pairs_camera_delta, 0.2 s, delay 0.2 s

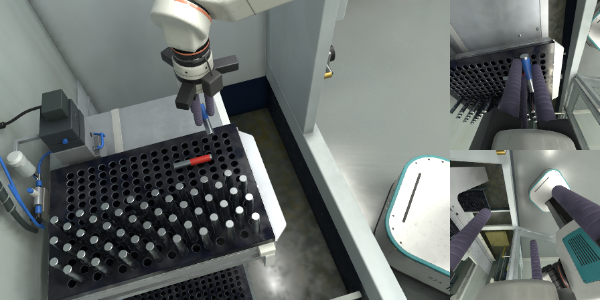R 429 -413 672, 9 55 83, 50 -74 44, 116. L -48 -74 730, 5 55 83, 96 -27 12, 22. Camera 660, -9 -55 -83

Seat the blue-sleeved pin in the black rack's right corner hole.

R: position x=+0 y=+0 z=+0 rotation rx=+0.0 ry=-0.1 rz=+0.1 | L: position x=+9 y=-29 z=-43 rotation rx=-1.5 ry=-21.5 rz=-5.4 grip=-22
